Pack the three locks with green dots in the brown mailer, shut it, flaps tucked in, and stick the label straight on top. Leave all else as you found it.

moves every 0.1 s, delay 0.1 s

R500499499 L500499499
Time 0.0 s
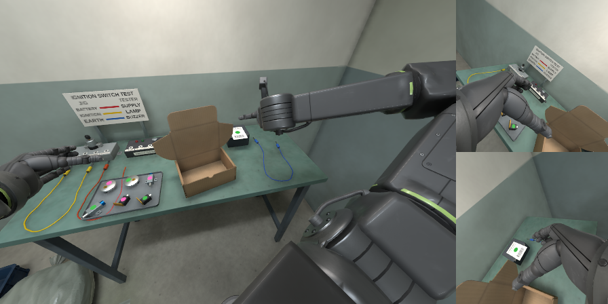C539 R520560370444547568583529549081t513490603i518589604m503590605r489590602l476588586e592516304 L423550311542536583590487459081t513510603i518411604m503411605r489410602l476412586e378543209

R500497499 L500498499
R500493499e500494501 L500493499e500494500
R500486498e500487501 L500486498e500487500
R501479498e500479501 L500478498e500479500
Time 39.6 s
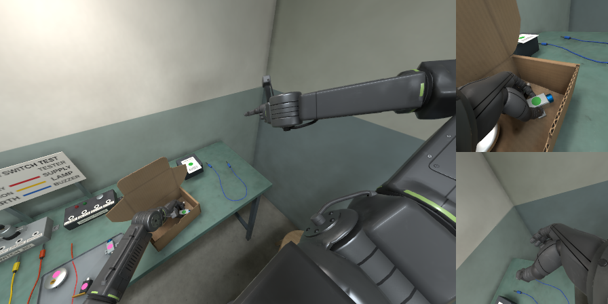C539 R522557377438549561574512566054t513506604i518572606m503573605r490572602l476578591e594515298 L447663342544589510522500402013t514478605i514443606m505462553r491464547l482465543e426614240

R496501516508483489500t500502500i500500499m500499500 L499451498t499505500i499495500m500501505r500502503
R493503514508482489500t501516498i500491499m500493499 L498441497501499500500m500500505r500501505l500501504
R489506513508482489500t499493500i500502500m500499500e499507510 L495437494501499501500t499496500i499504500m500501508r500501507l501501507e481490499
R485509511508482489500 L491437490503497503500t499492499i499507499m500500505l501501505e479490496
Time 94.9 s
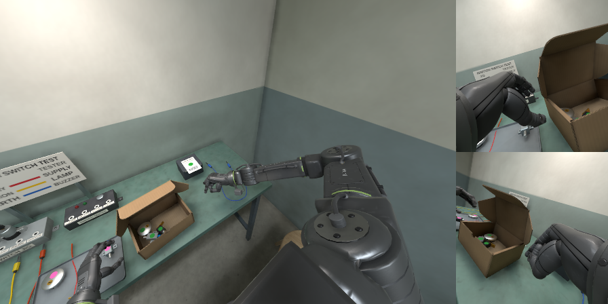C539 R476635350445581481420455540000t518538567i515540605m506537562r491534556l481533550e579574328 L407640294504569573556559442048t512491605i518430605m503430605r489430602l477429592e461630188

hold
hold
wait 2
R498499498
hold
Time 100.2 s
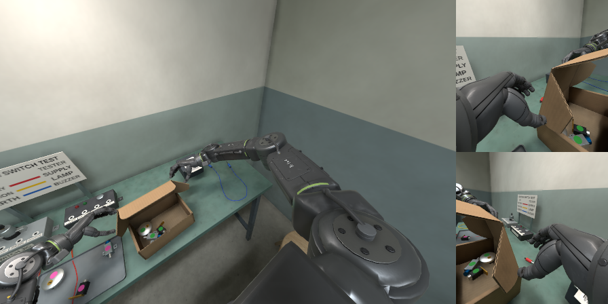C539 R443631362457574448410467529052t512507605i517571606m503572605r489572602l477574592e536573340 L399632316555572542526533409052t512493605i518428605m503428605r489428602l477427592e412618210

R502504482499504501500 L513502501501498500500
R500503482499505501500 L511501501501497499500
R499502483499506502500 L509501502501497499500
R497502483499506502500 L509500502501497499500
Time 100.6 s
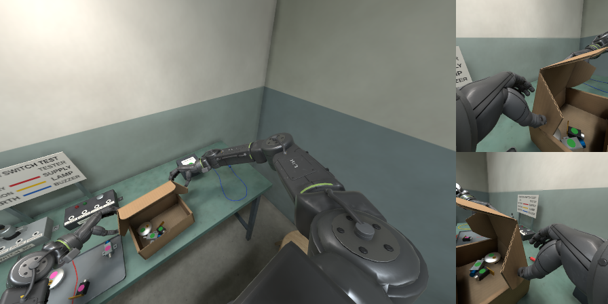C539 R444633356453573450412466533052t512507605i517571606m503572605r489572602l477574592e541574340 L403633317554572544528534410052t512493605i518428605m503428605r489428602l477427592e415620209

R496502484498506502500 L509500502501497499500
R494501486499505501500 L508500502501497499500
R496500491499504501500t501500500
L502500500500499500500
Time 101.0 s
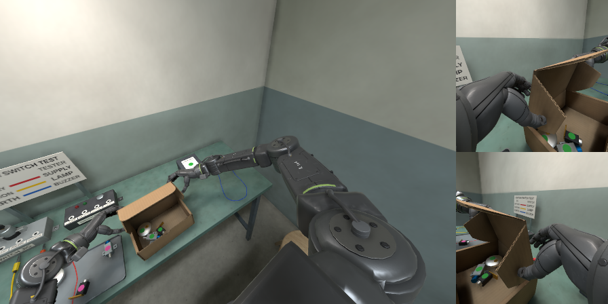C539 R442634351449571452415465540052t512507605i517571606m503572605r489572602l477574592e544576339 L406633318553571547531535412052t512493605i518428605m503428605r489428602l477427592e417621209

Rt502500500 Lt501500499
R500500498
hold
Rt502501500
Lt501499500
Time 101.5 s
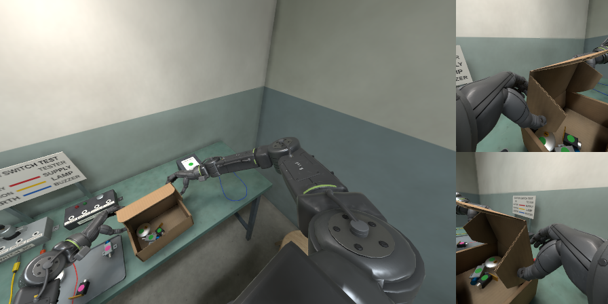C539 R441634351448571452416465541053t512506604i517571606m503572605r489572602l477574592e544576339 L406634318553571547532534412053t512494604i518428605m503428605r489428602l477427592e417621209

R500501496 L502501500
R501503493501502500500 L504503501500502500500t502499501
R501503492t501502500 L505503501
R499502493 L505502501
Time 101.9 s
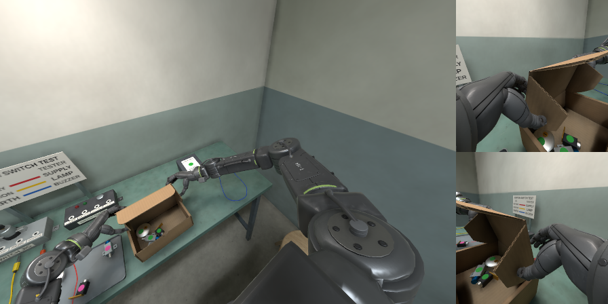C539 R442635349447571454416465542052t513507604i517571606m503572605r489572602l477574592e545577339 L407634319553571546530534411052t513493604i518428605m503428605r489428602l477427592e417621209

R500501493502500502500 L505502499503500502500
R502503492505500505500 L506503496505500505500
R505505491508500508500 L507504493509500508500t500499500
R507506491511500510500 L507505491511500510500
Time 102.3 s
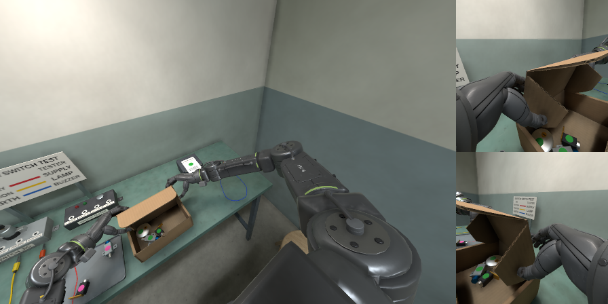C539 R442636347444571457418459540051t513508604i517571606m503572605r489572602l477574592e548581337 L409636318550571549528540413052t513493605i518428605m503428605r489428602l477427592e419623207

R507507492512500511500 L506507491512500510500
R507507493512500511500t501500500 L505508491513500511500
R506506495510501509500 L503506493510500508500
hold
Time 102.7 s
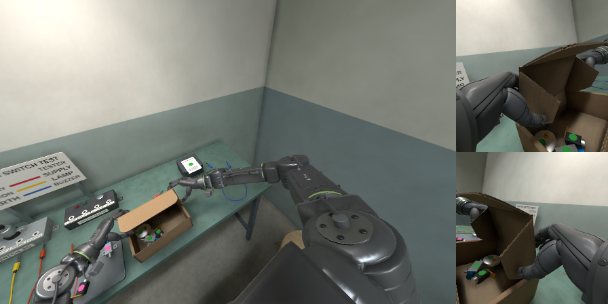C539 R444638346435569467424444533051t513508604i517571606m503572605r489572602l477574592e553590332 L410638316541569560522556420053t513493605i518427605m503428605r489428602l477427592e424625203

Rt500499500 Lt499500500i500502500
Rt499499500 Li500503500
hold
Li500504500
hold
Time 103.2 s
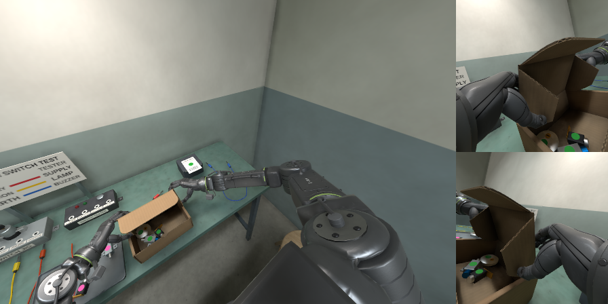C539 R444639345434568469425442532052t513507604i517572606m503572605r489572602l477574592e554591331 L410638316541568561522557421053t512493605i518427605m503428605r489428602l477427592e424626203

L501500499
Li499504500
hold
L501500499i500505500
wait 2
R502500495500501500500 L499500495501502501500
R504500492501502501500 L498501492502503502500
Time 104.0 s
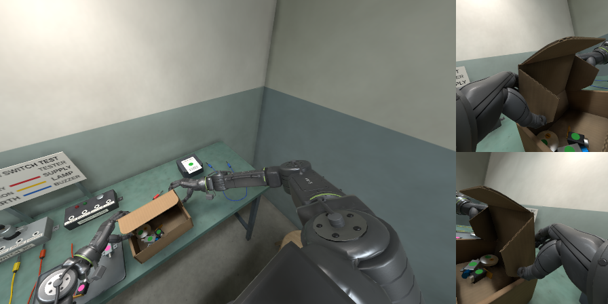C539 R444639345434568469425442533052t513507604i517571606m503572605r489572602l477574592e554591331 L410638315541568560521557421052t512493605i518428605m503428605r489428602l477427592e424626203

R504502490504503503500 L496503489504503504500
R503504491507502506500 L496504489507501506500t501499500
R502505492509501507500 L497505489508500507500
R502505494508500507500 L498505491508500506500t501500500
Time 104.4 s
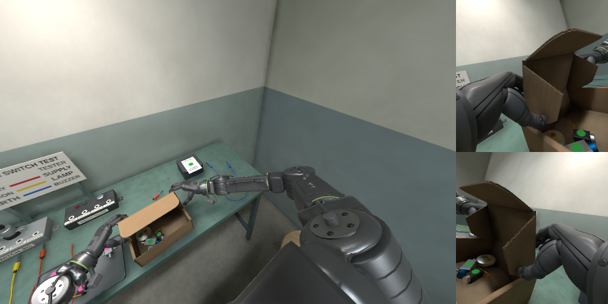C539 R445640343429566475429436530052t513507604i517572606m503572605r489572602l477574592e557597327 L409640312538567564516564425051t513493605i518430605m503428605r489428602l477427592e426626201

R501503496 L499504495505500504500t500501500
Ri501500500 L500502497503500502500t499500500i499501501
R500500499501500501500 L500500499
hold
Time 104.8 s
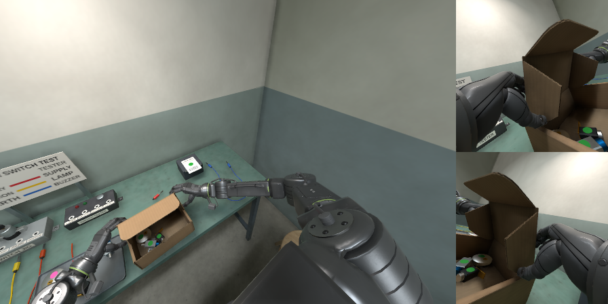C539 R445641342427564478432432527052t513507604i518572606m503572605r489572602l477574592e557599325 L408641311536565567513568428052t512493605i517430606m503428605r489428602l477427592e428627200

Li500501500
R500500498501500500500i500499499
R498500497503499500500 L500500497501500503500i501500499
R497501495506499500500 L500501495501499506500
R497503495506499501500 L501503495502499506500
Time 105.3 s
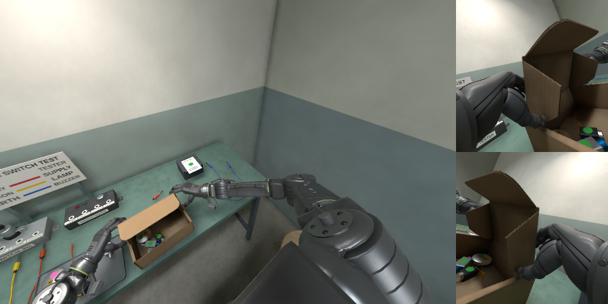C539 R445641342427565479432431525052t513507604i518572605m503572605r489572602l477574592e557600325 L408641311535565568512568428051t512493605i517430605m503428605r489428602l477427592e428627199

R499504495504499502500 L501504496502499503500
R501504497502500502500i499499501 L501505498503500501500t501500500
R501504499501500502500t500502500i500498501m500498500r500498500l500498500 L500505499503500500500t501498500m500502500r500502500l500502500
R501505501501500503500t501509500i500493501r500494500l500493500 L500504500503500500500t501490499i500506500m500503499r500506500l500506500
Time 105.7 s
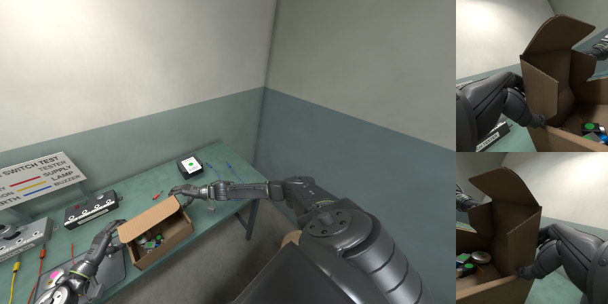C539 R445642341426564482433429521051t513508604i517573605m503572605r489572602l477574592e556602324 L408642310531565570510571430051t513492604i518428605m503428605r489428602l477427592e430628200

R500505503501500503500t501517498i500488499m500495499 L500504502503500501500t501480497i500512499m500506499
R500504506501500503500t502526495i499483498m500493499 L499503505503500501500t502472494i499517498m500507499
R501503509501500503500t501526494i499482498m500494499 L499502508503500501500t502479495
R501502511501500503500t501527492i500478497m500493499r500497500l500499500 L499501509503500500500t501489497i500514498m500508499r500504500l500504500
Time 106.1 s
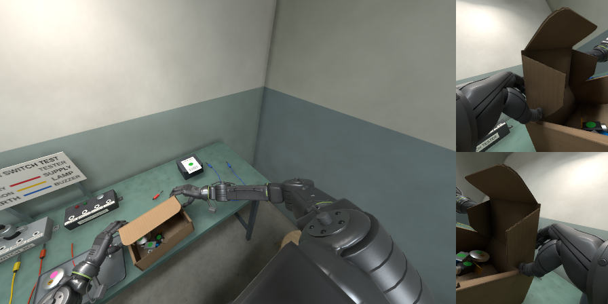C539 R445643343424562482435426521041t514515604i517572605m503566605r489566602l477567592e555603323 L408644311531562572509573433022t514471601i517437604m503435604r489434602l477433592e432628202

R501501512501500503500t500524493m500493499r500495500l500496500 L500501509503500500500t498504502i501507500m500506500r500509500l500509500
R501501510501500503500t499519495i500481498m500494499 L500501508503500500500t497511503i501502500m500502501r500510500l500509500
R501501507t498513497i500485499m500497500l500497500 L500500506t498512503i500501500e498499507
Rt497508498i500487499m500498500 L499500503502500501500t499505501i500502500m500501500r500505500l500505500e497499503
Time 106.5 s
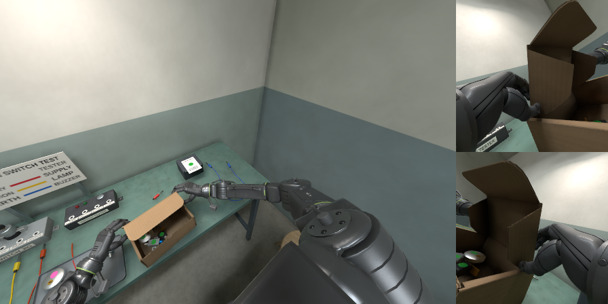C539 R445644347422559482438424520039t515517605i517571605m503565605r490562602l477563592e553604323 L408644315531559574509576435021t512475603i518442605m503441605r489443602l477441592e432628206

Rt496505499i500489499m500499500 Lt501499500m500502500
R500501500t496503499i500490499 Lt501498500
Rt496501500i500491500m501500500 L501500500500500500500t501499500
Rt496501500i500492500 Lt500500501
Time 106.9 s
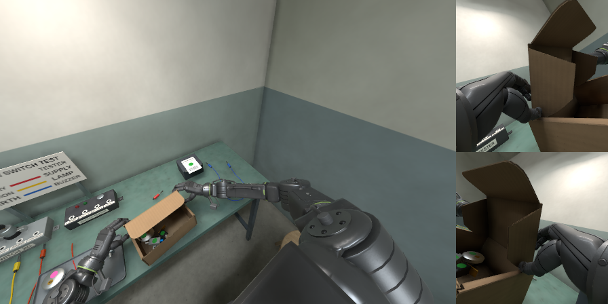C539 R445643347421559483438424520040t515516604i518571605m503566605r490561602l477563592e553603323 L407644315531559575508577436023t512478604i518443605m503442605r489447602l477445592e432628206

Rt496500500 L501499500499499500500
Rt496503499i500490499m500499500 L501495499498495499500t501500500i500501500
R500502500t496505499i500489499 L501491498496490499500t500500499i500499500m500499500r500499500l500499500
Rt496506499m500498500 L504491496494491499500t500501499i500498500m500498500r500498500l500498500
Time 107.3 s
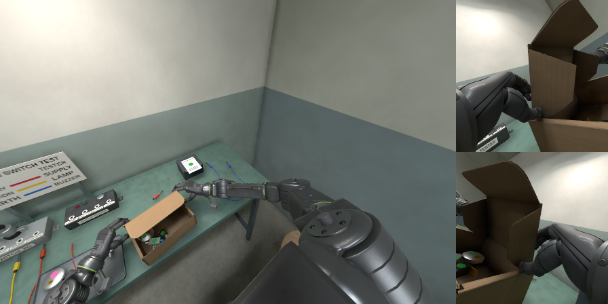C539 R445643347421559482438424520040t515516604i518571605m504566605r490561602l477563592e553603323 L407643315527561575512575435023t512479604i518443605m503442605r489446602l477445592e432628204

L506493493493495499500t500502500i500497500m500497500r500497500l500497500
L508497492494498498500t500503500i500497500m500497500r500497500l500497500
Rt495505499i500490499 L508499493495499498500t501506500i500494500m500494500r500493500l500493500
Rt495504499m500499499 L507501495496500498500t501510500i500490500m500491500r500486500l500486500
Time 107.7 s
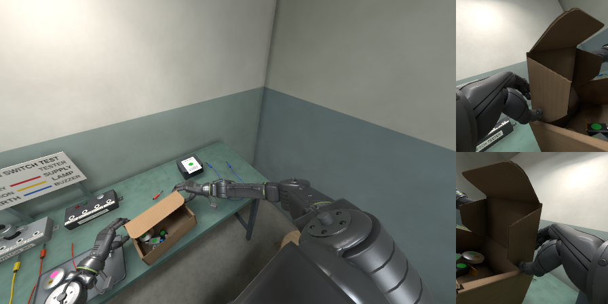C539 R445643347421559483438424520040t515516604i518571605m504566605r490561602l477563592e553603324 L409641313524566571517569430032t512482604i518438605m503438605r489442602l477440592e430628198

Rt495503500i500491500 L506502497496500499500i500491500r500489500
Rt495502500 L503503498i500493500r500493500
Rm500499500 L502504499i500498500
Rt495504499i500490499 L500504499501501500500i500501500
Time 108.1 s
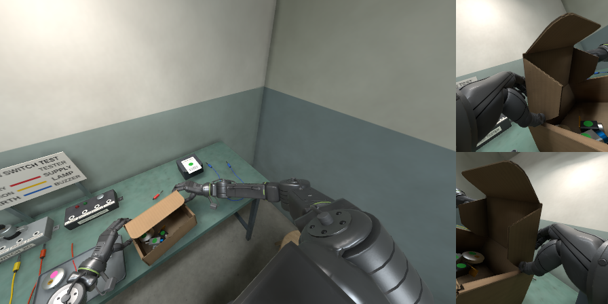C539 R445643347421559483438424520040t515516605i518571606m504566605r490561602l477563592e553603324 L411643312525568569518567428048t512490604i518428605m503431605r489430602l477429592e429627197

Rt495505499i500489499 L500504499502501501500
L500504499505500502500t500501501
Rt495504499i500490500 L499503500508500502500t499502501i500503501
Rt495503499 L497502501510500502500
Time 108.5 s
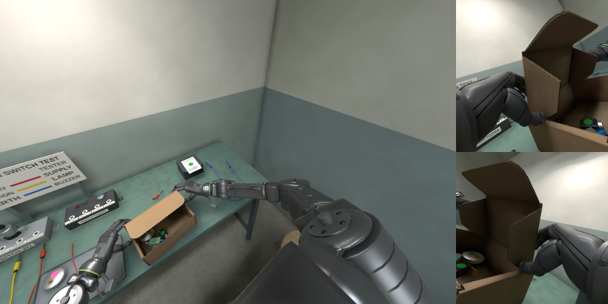C539 R445643348421559483438424520040t515516604i518571606m504566605r490561602l477563592e553603324 L410643312524565572517571431046t514487604i518427605m503431605r489430602l477429592e431628197

Rt498503499i500491499 L495501503511500503500t498505500i500505500
Rt498505499i500490499 L494501504511500503500t497506500
Rt498508499i500488499m500498500 L494501504510500503500t496507500e509503513
R500502499501500501500 L495501504507499502500e502501509
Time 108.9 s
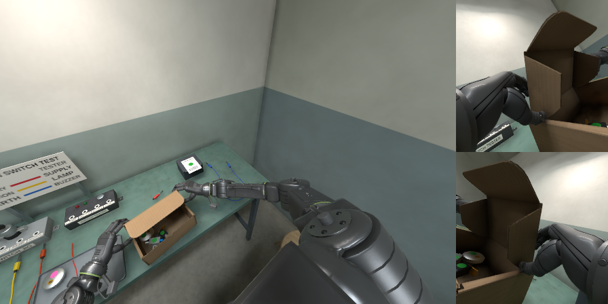C539 R445643348421559483438424520040t515516604i518571605m504566605r490561602l477563592e552604324 L409643313523556580514579440044t515488604i518432605m503431605r489430602l477429592e436630202

L496501502505499501500t495508500i500499500e499500505
Rt497506499i500489500
Rt497503500i500490500m500499500 Lt495509500
Rt497502500i500491500 Lt495510500i500499500
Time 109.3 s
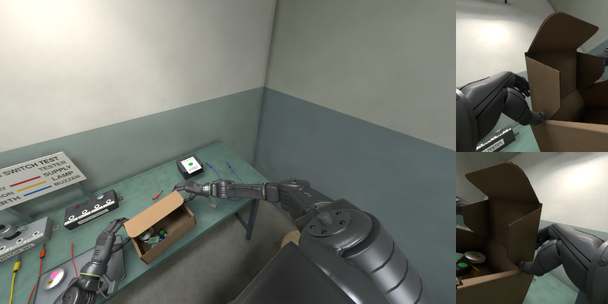C539 R445643348421559483439423520040t515516605i517572606m503566605r490561602l477563592e552604323 L408642314522553582514582444045t514488605i518431605m503431605r489430602l477429592e436630202

Rt497501500
Lt494510499
Lt494511499
hold
Rt497500500i501493500m500499500 L500503499t494512499e497499499
R501499502t499500500i500498500m500499500
R503494506500500500500t500499500i500501500m500501500r500501500l500501500 Lt494513499
R509485512500502499500t500498500i500501500m500502500r500502500l500502500
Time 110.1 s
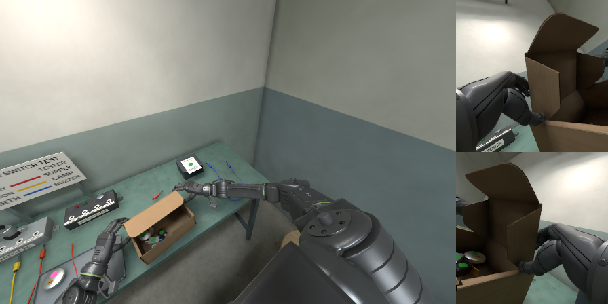C539 R445643348421559483439423519041t516516605i517572606m503566605r490561602l477563592e553603324 L408643314522553582514582444045t513488604i518431605m503431605r489430602l477429592e435629202

R514475515499503498500t501500500m500501500r500501500l500501500 Lt494514499
R513466514498508495500t499493500i500504500m500503500r500507500l500507500 L500503499t494515499
R508461509497512491500t498488500i500510500m500509500r500513500l501511500
R504459503497514487500t498483500i500513499m500514500r500518500l501514498 Lt494516498i500501500
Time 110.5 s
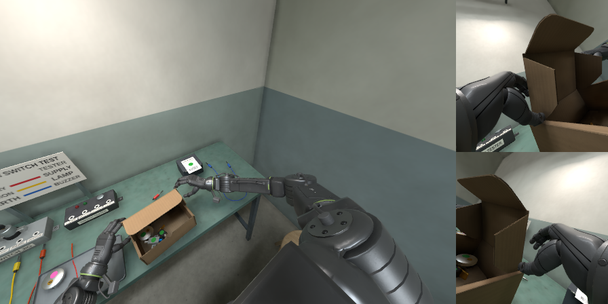C539 R449635353422562487437426524048t515512605i517575606m503569605r489566603l477568592e560597326 L408642313522553582514582444045t512488605i518430605m503431605r489430602l477429592e435629201

R503461498497513486500t498487500m500512500r500514499l500510497
R502472497498509490500r500508499l500507497 Lt495517498
Ri501500500 Lt499502500i500504500m500501500r500504500l500504500
Ri500498501 Lt501488499i500509499m500504500r500505500l500505500
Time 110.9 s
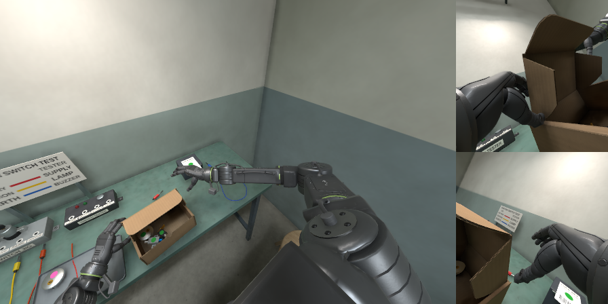C539 R451623354431572495432437536075t513496605i517587605m503582605r489583602l477580590e566588329 L408642314522553582514582444046t512489604i517430605m503431605r489430602l477429592e435629201

Ri500497501 Lt502477495i500515498m500507499
R500500499i500497500 Lt501480496i500514498
Lt500486497i500513499m500506500r500503500l500502500
Li500508499m500507500r500508500l500508500
